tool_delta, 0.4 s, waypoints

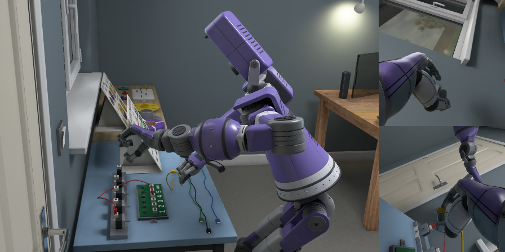R -18 694 1402, -68 62 -40, -8 -61 -79, 5, tips 18 33 107, 18 59 108, 6 45 63, -10 43 55. L -197 508 1227, -78 62 -2, 43 52 -74, 14, tips 17 -27 106, 17 -67 108, 6 -44 74, -10 -40 66. Base. Camera 843, 1 32 95, 100 -3 0

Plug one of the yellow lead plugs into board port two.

R483429545506481453495t500509496i502490495m500500500r500500500 L500500500500500500501t500500500i500500500m500500500r500500500 B500500500
